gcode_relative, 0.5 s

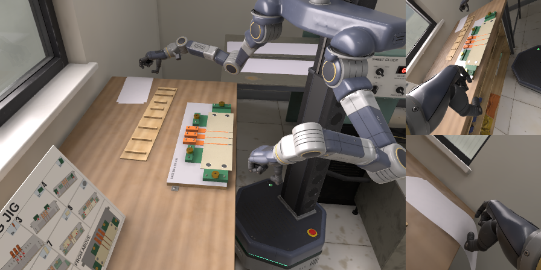R 464 -686 864, 49 -12 -86, 85 -18 50, 25, tips 17 19 107, 16 75 108, 7 44 74, -10 40 66, -22 39 60. L 390 298 938, -1 0 -100, -26 97 0, 25, tips 17 -19 107, 16 -75 108, 6 -44 74, -10 -40 66, -21 -39 59. Base. Camera 834 819 1578, -34 -73 -60, -91 42 1

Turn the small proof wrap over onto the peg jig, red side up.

T1 G91 G1 X-8.4 Y-13.0 Z-34.1 A0.4 B-3.1 C-4.5 S25.4
T2 G91 G1 X0.0 Y0.0 Z0.0 A0.0 B0.0 C0.0 S25.5
